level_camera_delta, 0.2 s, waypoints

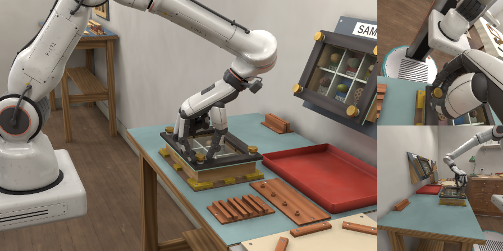R 38 463 1099, 1 100 2, -100 1 3, 24, tips 21 45 177, 34 90 178, 9 90 177, -14 61 79, -31 60 72. Base. Camera 555, 0 33 94, 100 -1 0

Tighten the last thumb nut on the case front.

R499501502499448501507t500496500i499502500m500504501r500498506l501496506 B500500500
